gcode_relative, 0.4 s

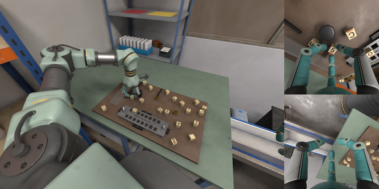R 474 -213 1083, 0 0 -100, -5 100 0, 38, tips 0 -27 147, 23 14 147, -23 14 147. L 456 416 952, 0 0 -100, -11 -99 0, 31, tips 0 23 147, 20 -12 147, -20 -12 147. Base. Head 38 43. Camera 91 52 1434, 57 45 -69, 62 -79 0

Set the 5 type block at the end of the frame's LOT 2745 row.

T1 G91 G1 X0.0 Y0.0 Z0.0 A0.0 B0.0 C0.0 S38.4
T2 G91 G1 X0.5 Y0.2 Z-5.2 A0.0 B0.0 C0.0 S18.0
T2 M100 (thumb) 0.0 -0.6 -1.0
T2 M100 (index) -5.5 2.6 -0.9
T2 M100 (middle) 1.7 0.7 0.1
